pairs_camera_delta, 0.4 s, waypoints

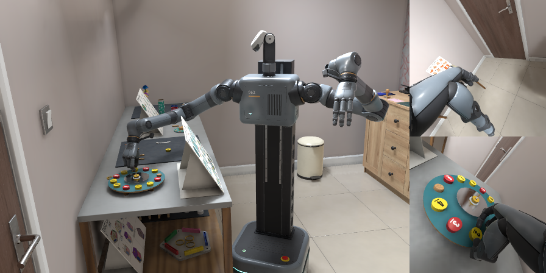R -357 168 1867, 4 95 30, -21 30 -93, 14, tips 17 25 107, 26 65 109, 6 45 64, -14 43 57. L 506 -68 1383, 5 95 30, 40 -29 87, 96, tips 17 13 122, 29 -106 123, 6 -107 125, -18 -107 121. Base. Camera 736, -5 -95 -30

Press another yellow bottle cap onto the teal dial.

R: position x=+1 y=+9 z=+5 rotation rx=+0.6 ry=+0.2 rz=-0.7 grip=-14 thumb thumb_x=+0 thumb_y=+0 thumb_z=+1 index index_x=+0 index_y=-1 index_z=+0 middle middle_x=+0 middle_y=+0 middle_z=+0 ring ring_x=+0 ring_y=-1 ring_z=+1 | L: position x=-4 y=+1 z=-1 rotation rx=+0.1 ry=+0.1 rz=-0.2 | base forward=+0 left=+0 turn_left=+0.0
